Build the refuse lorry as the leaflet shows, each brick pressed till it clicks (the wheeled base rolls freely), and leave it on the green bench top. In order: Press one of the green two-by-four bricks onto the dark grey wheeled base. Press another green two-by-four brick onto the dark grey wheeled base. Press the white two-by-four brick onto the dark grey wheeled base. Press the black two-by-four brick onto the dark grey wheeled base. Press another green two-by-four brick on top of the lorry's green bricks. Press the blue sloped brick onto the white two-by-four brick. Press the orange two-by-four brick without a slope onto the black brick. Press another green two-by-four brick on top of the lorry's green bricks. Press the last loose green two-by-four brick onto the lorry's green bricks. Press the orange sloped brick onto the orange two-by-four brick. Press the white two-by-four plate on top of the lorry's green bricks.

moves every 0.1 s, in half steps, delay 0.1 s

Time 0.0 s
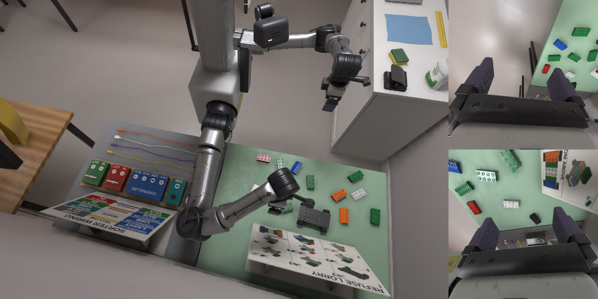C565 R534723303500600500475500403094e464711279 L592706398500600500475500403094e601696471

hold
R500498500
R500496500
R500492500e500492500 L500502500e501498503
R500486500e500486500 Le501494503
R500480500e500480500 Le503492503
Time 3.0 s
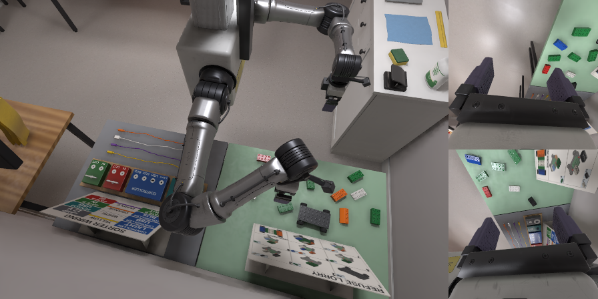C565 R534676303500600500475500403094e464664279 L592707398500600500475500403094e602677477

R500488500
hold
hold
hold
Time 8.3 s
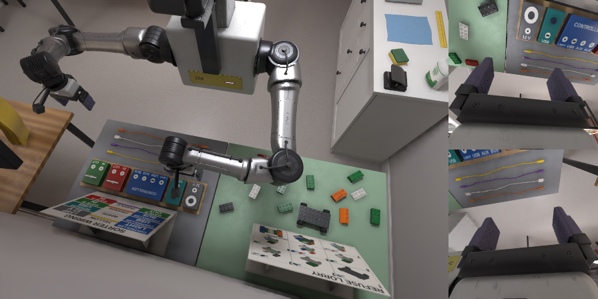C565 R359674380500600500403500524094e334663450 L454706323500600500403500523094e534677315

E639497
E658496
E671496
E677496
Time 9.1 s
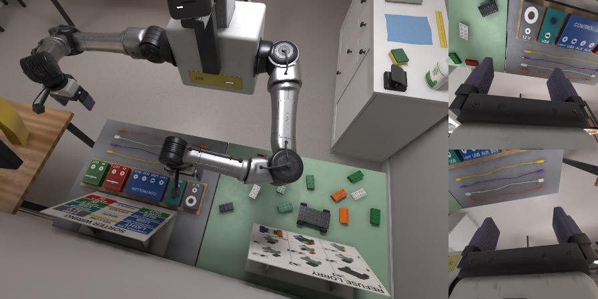C565 R359674380500600500403500524094e334663450 L454706323500600500403500523094e534676315

E609498
E578498
E547499
hold
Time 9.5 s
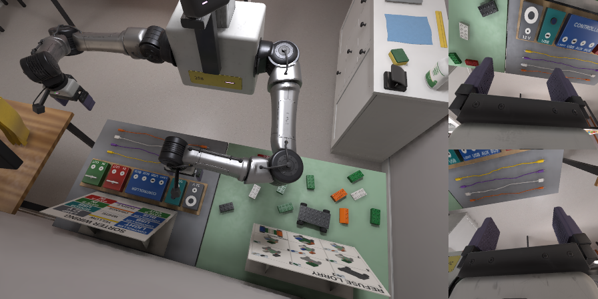C565 R359674380500600500403500524094e334663450 L454706323500600500403500523094e534676315

hold
hold
hold
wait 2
L518510507500506500490e520492498
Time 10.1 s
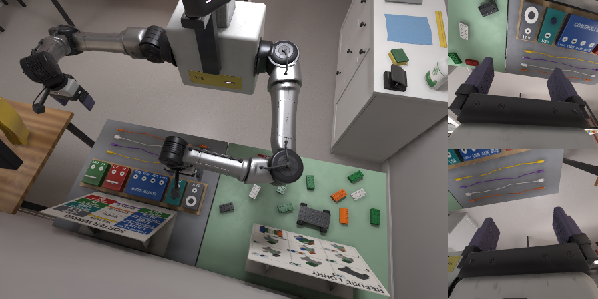C565 R359674380500600500403500524094e334663450 L454706323500600500403500523094e534676315

L537520514500514500500e542484495
L562534522500524500500e562498499
L578544527500532500500e576516505
L589550533500536500500
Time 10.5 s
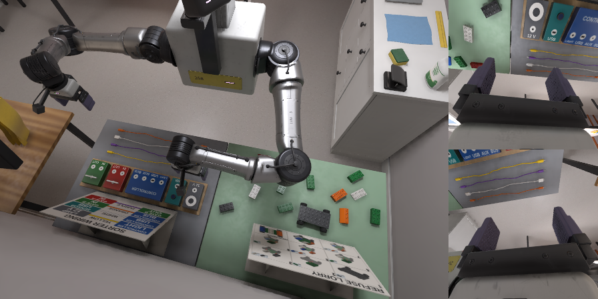C565 R359674380501600500403500524094e334663450 L461710326500600500405500532085e541675314

L593554534501536498500
L596554534501536498500
L596554534501538498500
L595552535500538500500
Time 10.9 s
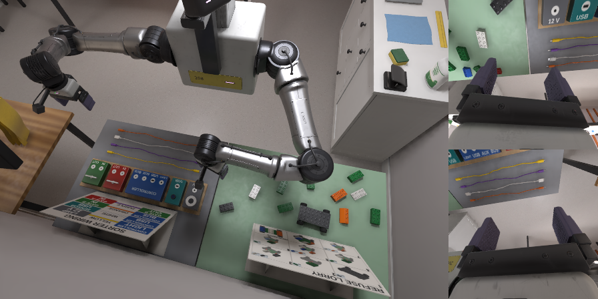C565 R359674380501600500403501524094e334663450 L482722333500600500418500558084e565682319

L595554535500538500500
L595554535501536498500
L596554534501536498500
L596552534500538500500
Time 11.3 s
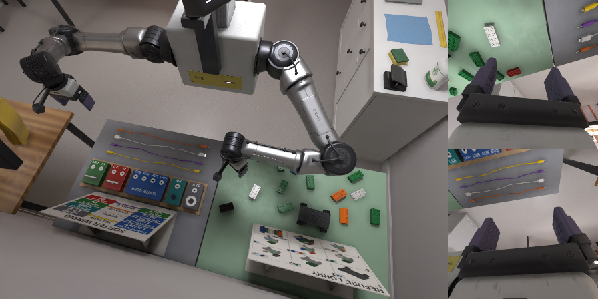C565 R359674380501600500403501524094e334663450 L502733340500600500437500577084e585686328

L595552535500538500500
L595554535500536500500
L593554534501536498500
L596552534501538498500
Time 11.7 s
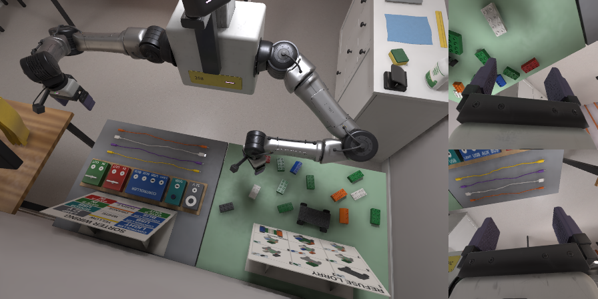C565 R359674380501600500403501524094e334663450 L521744347499600500459500591084e604685342

L595552532500538500500
L593554534500536500500
L589552533500534500500
L576548527500530500500
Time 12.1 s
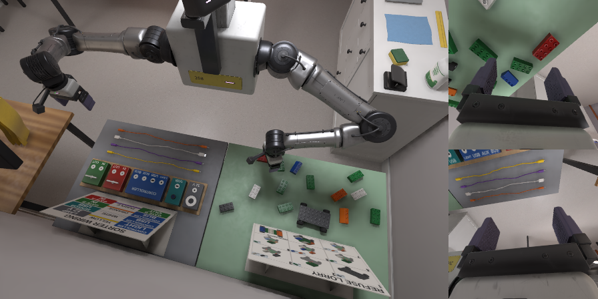C565 R359674380501600500403501524094e334663450 L540755354500600500485500599084e619681359

L561542520500526500500
L537534512500518500500
L518526507500510500500
L504516501
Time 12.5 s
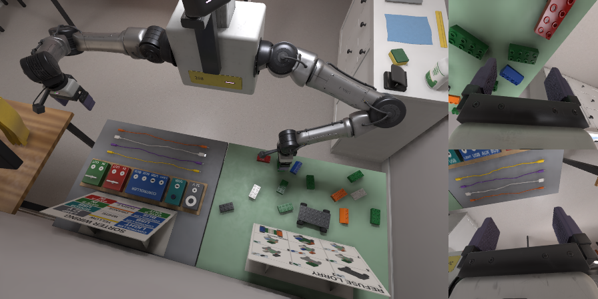C565 R359674380501600500403501524094e334663450 L551762357500600500500500600084e623679365

L500506500
hold
hold
L498518499
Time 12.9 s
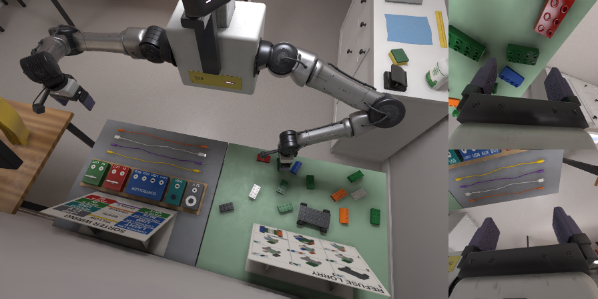C565 R359674380500600500403500524094e334663450 L551764358500600500502500600084e623679365

L498538496
L497554497
L498554499500500500466
L500546500
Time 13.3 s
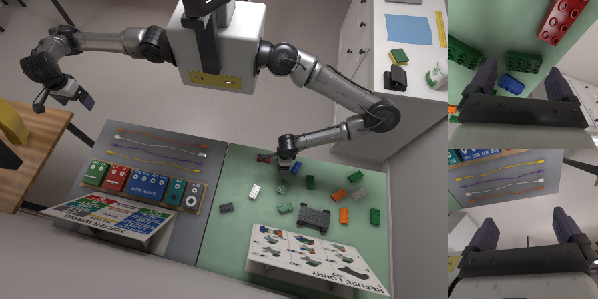C565 R359674380500600500403500524094e334663450 L551774357500600500501500600084e620684363

L501532498
L500516500
hold
hold
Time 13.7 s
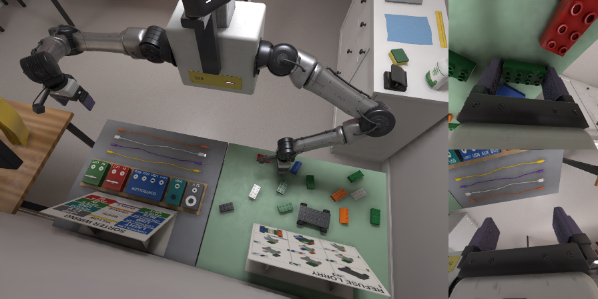C565 R359674380500600500403500524094e334663450 L551778357500600500501500600067e619687362

L503498500500500500460
L501500498500500500490
L500500500500500500490
L500500500500500500490
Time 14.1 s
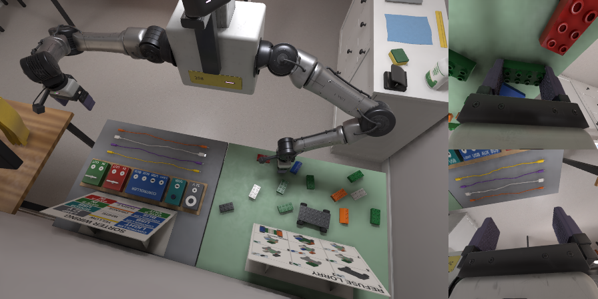C565 R359674380500600500403500524094e334663450 L551778357500600500501500600063e619687362

hold
L500500500
hold
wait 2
L500480500
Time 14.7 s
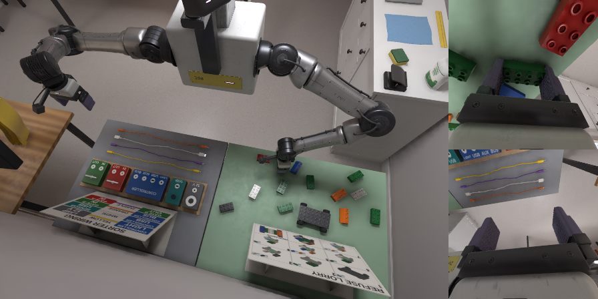C565 R359674380500600500403500524094e334663450 L551778357500600500501500600063e619687362

L503460497500498500500
L511442480500484500500
L521438458500466500500
L533446434500454500500
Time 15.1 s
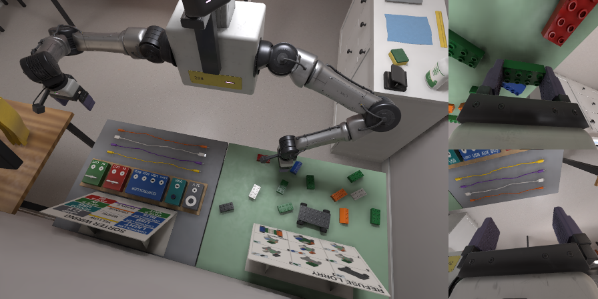C565 R359674380500600500403500524094e334663450 L553768353500600500490500600063e623680365

L542460419500448500500
L547474410500446500500
L548482405498446499500
L549488404498446499500
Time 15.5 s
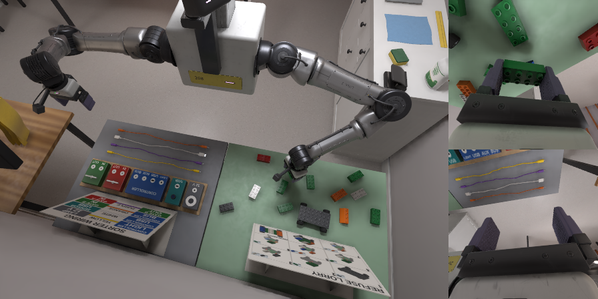C565 R359674380500600500403500524094e334663450 L562761336500600500454500589063e625674368

L549490404500446500500
L548490405500446500500e494494485
L548490405498446499500e489494476
L547492407498446499500
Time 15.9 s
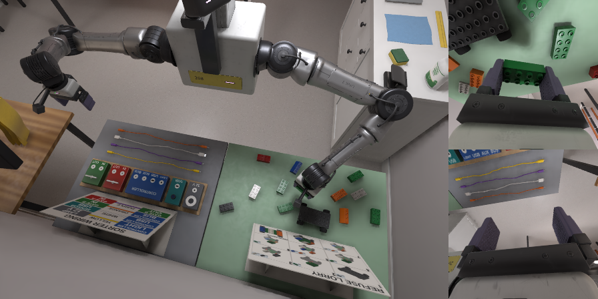C565 R359674380500600500403500524094e334663450 L572759316500600500424500565063e624673365

L545494413500450500500
L539498426500458500500
L531502443498466499500
L519510464498476499500
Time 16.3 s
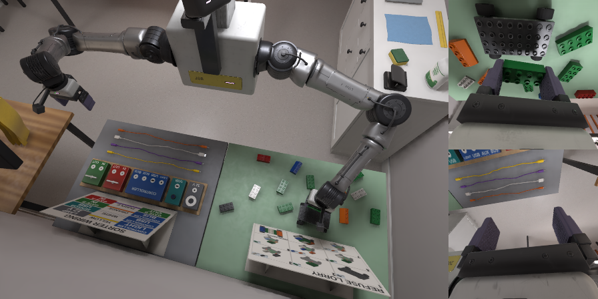C565 R359674380500600500403500524094e334663450 L580759301500600500408500539063e621674360

L509516482498486499500
L502516494500494500500
L500512500
hold
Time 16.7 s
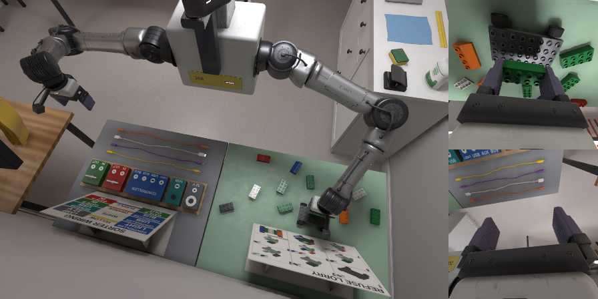C565 R359674380500600500403500524094e334663450 L581761298500600500405500532063e620675358

hold
hold
L500510500
L499520502
L499526502
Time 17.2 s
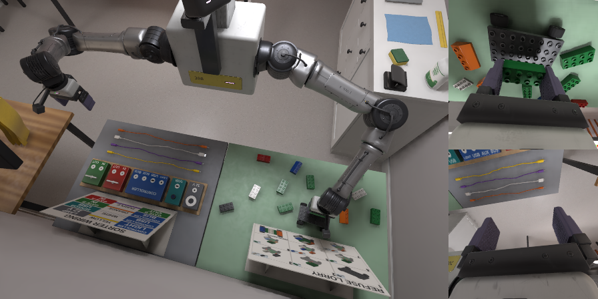C565 R359674380500600500403500524094e334663450 L581763298500600500405500532063e619676358

L499524502
L500520500
L501516498
L501512498
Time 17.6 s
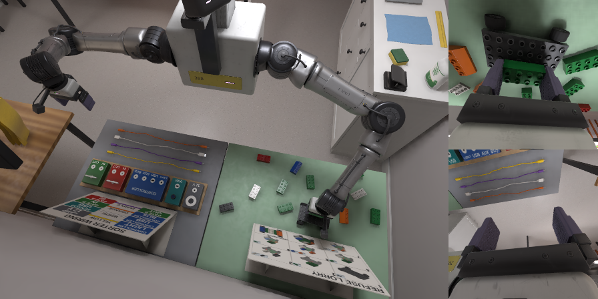C565 R359674380500600500403500524094e334663450 L581768298500600500405500533063e618678357

L500510500
L499510502
L497514503
L498520506
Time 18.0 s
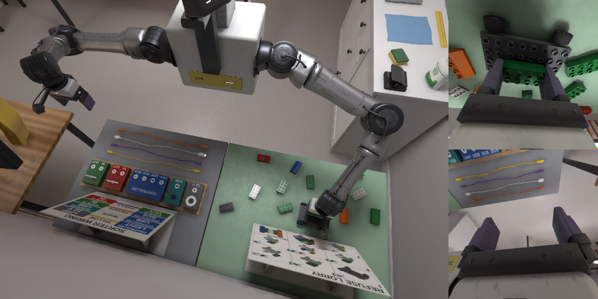C565 R359674380500600500403500524094e334663450 L581769298500600500405500532063e618679356

L495524509
hold
L495522509
hold
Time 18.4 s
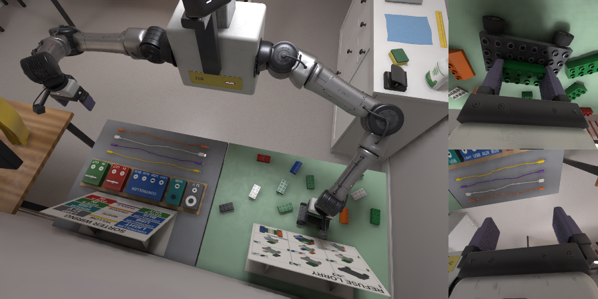C565 R359674380501600500403500524094e334663450 L581770298500600500405500532063e618679356

hold
L497520507
hold
hold
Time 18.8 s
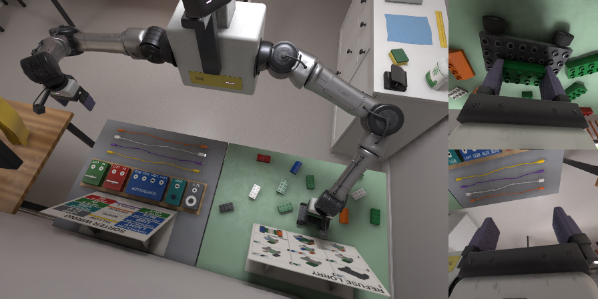C565 R359674380501600500403501524094e334663450 L581770298500600500405500532063e618679356

L499510504500500500518
L502502501500500500522
hold
L501500498
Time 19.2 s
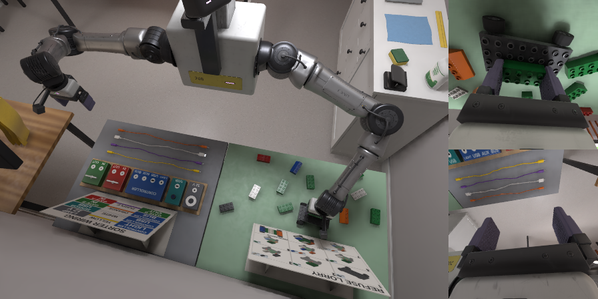C565 R359674380500600500403500524094e334663450 L581770298500600500405500532067e618679356

L500498497
L498494499
L500480503500498500500
L511462509500496500500
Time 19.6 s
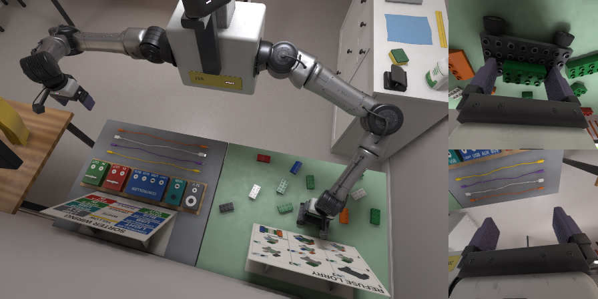C565 R359674380500600500403500524094e334663450 L581770298500600500405500532085e618679357

L538458526500484500500
L568468547500472500500
L587484565501464498500
L593494570500462500500
